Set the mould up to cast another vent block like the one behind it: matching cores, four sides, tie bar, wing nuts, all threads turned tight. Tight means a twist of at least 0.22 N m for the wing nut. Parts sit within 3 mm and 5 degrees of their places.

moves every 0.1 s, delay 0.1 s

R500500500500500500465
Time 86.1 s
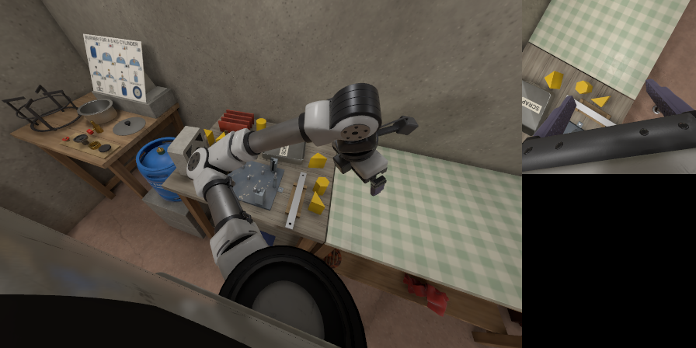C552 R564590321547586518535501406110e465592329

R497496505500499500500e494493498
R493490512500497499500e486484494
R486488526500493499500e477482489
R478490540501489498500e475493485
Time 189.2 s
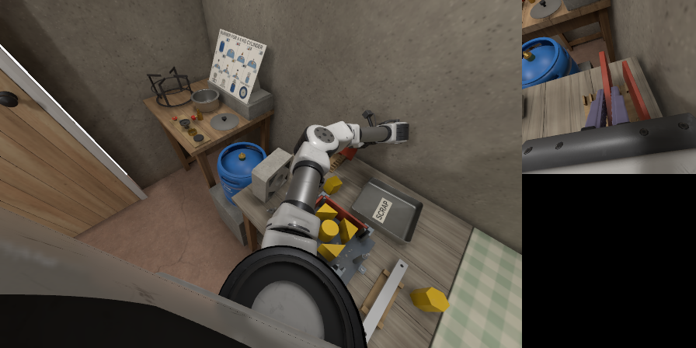C552 R589634406457564563582500557009e536579335

R489482467493527497500
R487484463492530498500
R487486461492531499500
R486489461493532500500
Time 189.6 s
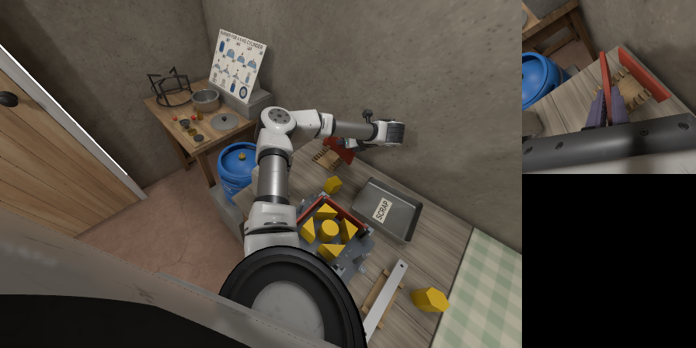C552 R585627392484572568598501522009e509569339

R487491460494532500500
R486491460494532500500
R486492459495532501500
R486493459496532501500
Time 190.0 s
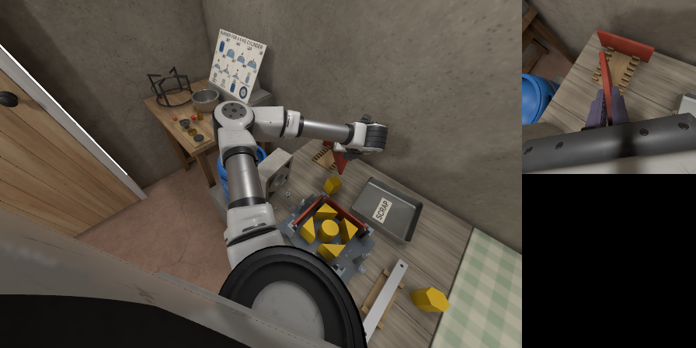C552 R580624378510577563599501484009e485564336

R486494458497532501500e452493479
R486494458497532501500e452491476
R486495457498533501500
R486496456499533500500
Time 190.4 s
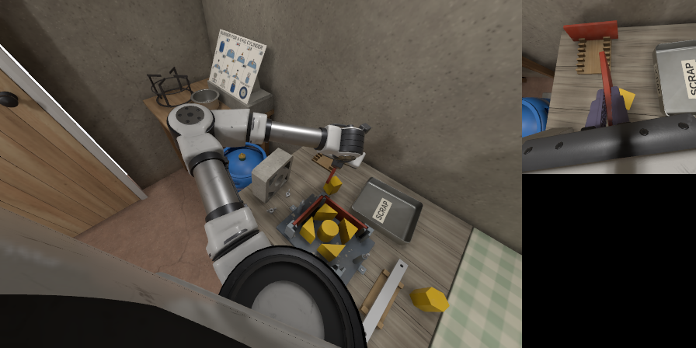C552 R573621359536580548579501439009e465561328

R485496456500533500500
R485497457500533499500
R485498457500533498500
R485498456500532497500
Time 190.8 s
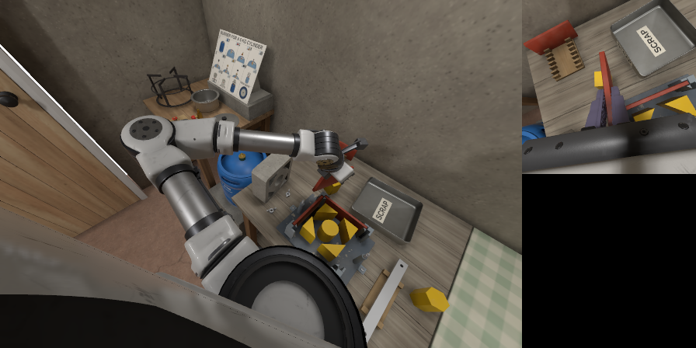C552 R567620342553580527544501410009e448560317

R484498455500532496500
R484499455500533496500
R483501456500533495500
R483502456499532494500
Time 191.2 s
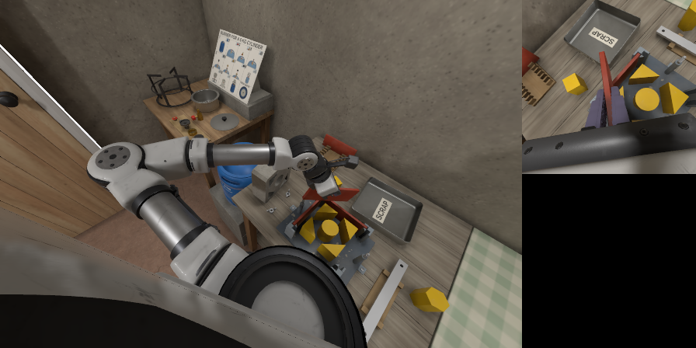C552 R560619324563577501502501400009e436567305

R482502456498532493500
R482503455498532493500
R481506456497532492500
R481510457496531492500
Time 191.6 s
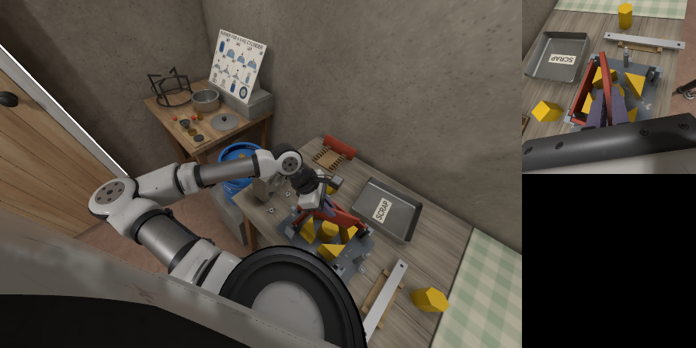C552 R553621306564571472459501409009e429583296

R482514460495530493500
R485517466495525494500
R490520477496517496500
R494517488498509498500
